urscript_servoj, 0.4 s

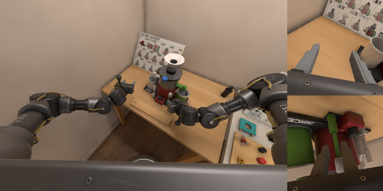R joints 77 35 -137 126 38 -73 -98, 505 -174 94, 77 15 -61, -19 98 0, 23. L joints 57 31 -98 108 36 -65 -122, 626 111 147, 91 -15 -40, -16 -99 1, 60. Torso joints 762. Base. Head 1 53. Camera 124 1 669, 60 1 -80, 2 -100 0
servoj([1.3397, 0.6143, -2.3866, 2.1975, 0.6647, -1.2811, -1.7094]) # right
rq_move(202) # right
servoj([0.9995, 0.5358, -1.7126, 1.8848, 0.6259, -1.1432, -2.1238]) # left
rq_move(117) # left
set_torso([0.762])
set_base([0.000, 0.000, 0.0000])
set_head([0.0184, 0.9295])

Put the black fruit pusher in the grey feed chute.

servoj([1.4080, 0.7156, -2.3107, 2.2766, 0.2585, -1.2873, -1.4052]) # right
rq_move(142) # right
servoj([0.9991, 0.5359, -1.7139, 1.8839, 0.6275, -1.1419, -2.1240]) # left
set_base([0.000, 0.000, -0.0001])
